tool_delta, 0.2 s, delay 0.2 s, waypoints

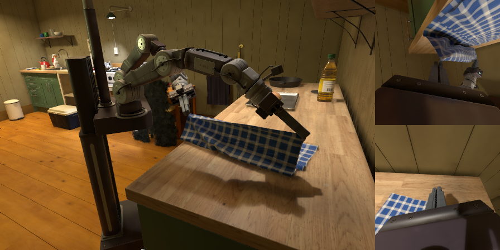R 310 256 572, 66 63 -41, -34 -24 -91, 2. L -18 265 862, 12 37 -92, 94 -34 -1, 3. Camera 1297, -2 35 94, 100 5 0

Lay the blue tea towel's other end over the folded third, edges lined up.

R520456506501502493502 L526529463491505469502
